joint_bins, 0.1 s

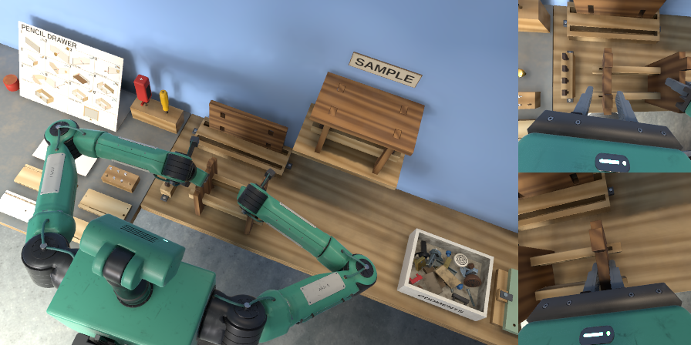R joints 61 45 -68 128 -133 96 77, 527 -178 139, 44 -2 -90, -7 -100 -1, 18. L joints 79 27 -77 124 -120 96 78, 510 29 211, 42 -11 -90, -22 -98 1, 44. Torso joints 685. Base. Camera -134 -253 1541, 48 6 -88, 29 -95 9

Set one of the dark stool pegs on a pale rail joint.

128 128 128 128 128 128 128 0 126 136 129 130 130 119 110 101 128 128 128 128
